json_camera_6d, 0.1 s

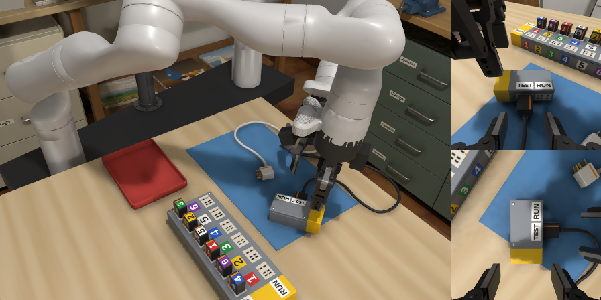R 175 72 767, -8 74 67, 36 -60 71, 58. L 172 34 869, -29 93 -21, -93 -23 28, 43. Camera 653, 0 -76 -65
{"right": {"position": [0.175, 0.072, 0.767], "rotation": [-0.931, -0.294, 0.216, 0.356, -0.603, 0.714], "gripper": 0.058}, "left": {"position": [0.172, 0.034, 0.869], "rotation": [-0.209, -0.278, -0.938, -0.933, -0.230, 0.276], "gripper": 0.043}}

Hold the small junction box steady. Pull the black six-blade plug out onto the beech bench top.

{"right": {"position": [0.176, 0.080, 0.773], "rotation": [-0.931, -0.294, 0.216, 0.356, -0.603, 0.713], "gripper": 0.058}, "left": {"position": [0.169, 0.047, 0.867], "rotation": [-0.208, -0.278, -0.938, -0.933, -0.230, 0.276], "gripper": 0.043}}
